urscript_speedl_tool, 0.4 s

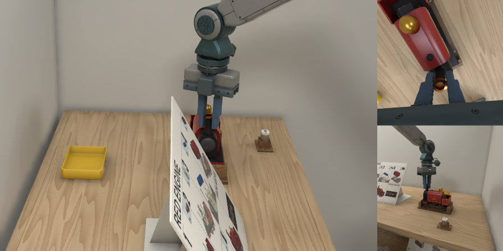R 70 545 1263, 0 100 0, 93 0 -37, 19. Camera 1499, 2 40 91, 100 -5 0

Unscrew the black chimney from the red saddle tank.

speedl(in_tool([0.000, 0.000, 0.000, -0.01, 0.00, -2.17]), a=5)
rq_move(233)
